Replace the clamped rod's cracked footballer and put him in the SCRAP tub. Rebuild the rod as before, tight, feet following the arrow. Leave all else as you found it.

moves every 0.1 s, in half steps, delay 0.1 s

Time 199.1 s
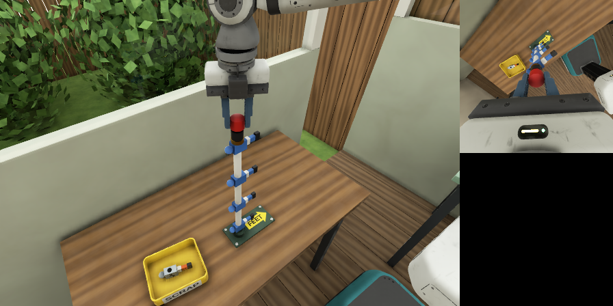C543 R502572355500600500598500482030e591507328

R499502502500630500500
R499502502500630500500
R499502502500628500500
R499502502502628501500
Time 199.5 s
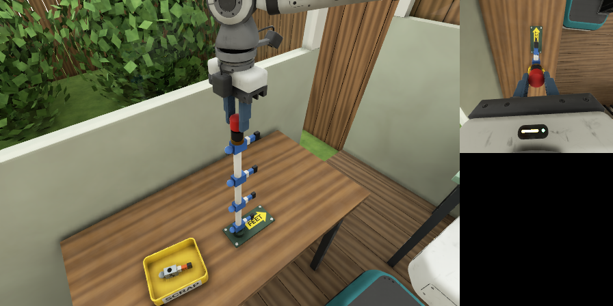C543 R502572355500600500557500418030e591507328

R499502502502630501500
R499502502502630501500
R500502500502630501500
R500502500500630500500
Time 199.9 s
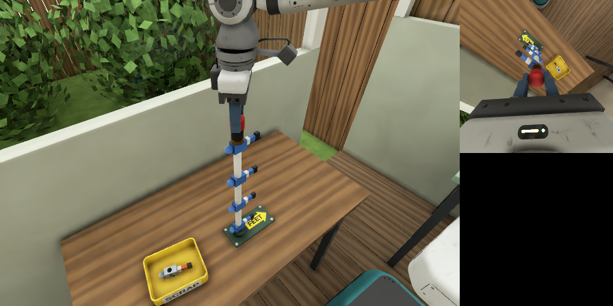C543 R502572355500600500473500404030e591507328

R500502500500630500500
R500502500501628498500
R500502500501628498500
R500502500501630498500
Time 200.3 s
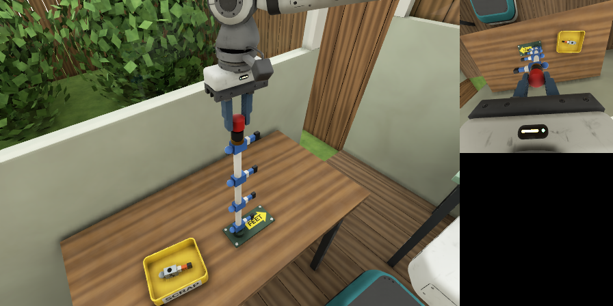C543 R502572355499600500405499470030e591506328

R500502500501630498500
R500500500501628498500
R500500500501628498500
R500500500500628500500
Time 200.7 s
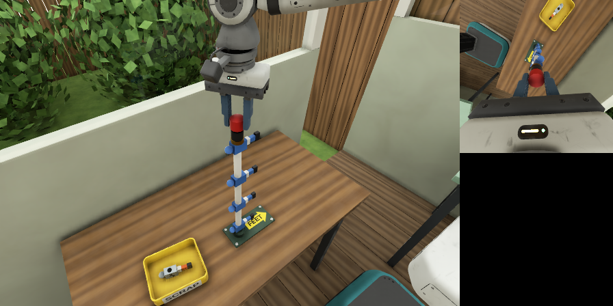C543 R502572355499600500411500546030e591506328

R500500500500628500500
R500500500500628500500
R500500500500620500500
R499500502500580500500
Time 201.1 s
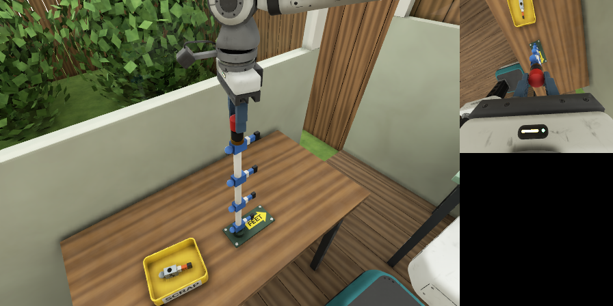C543 R502572355499600500479500598030e591506328

hold
R499500502500506500500
hold
hold
R499500502500500500510
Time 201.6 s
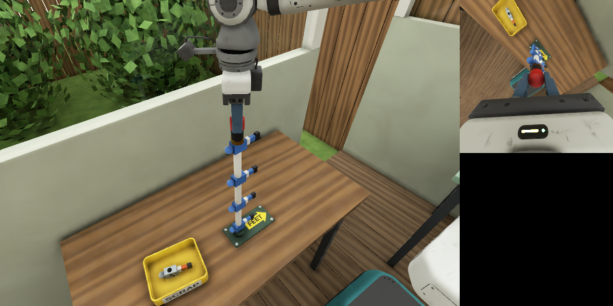C543 R502572355500600500504500600030e591506328

hold
hold
hold
hold
hold
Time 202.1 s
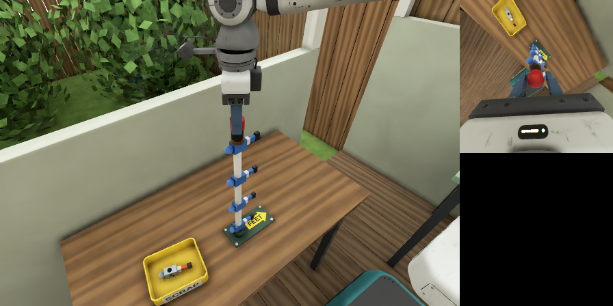C543 R502572355500600500504500600040e591506328

R501500498500472500500
R500500500500426500500
R500500500500388500500
R500498500500374500500
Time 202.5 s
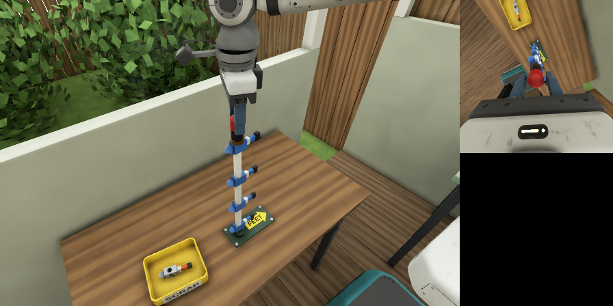C543 R502572355500600500472500596040e591506328

R500500500500372500500
R501500498500372500500
R500500500500372500500
R500498500498372499500
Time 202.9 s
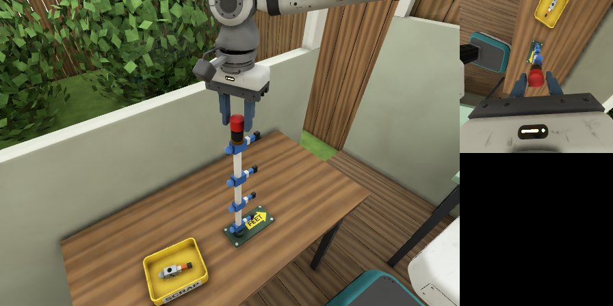C543 R502573355499600500408499539040e591506328

R500498500499372497500
R500500500500372500500
R501500498500372500500
R503500499500374500500
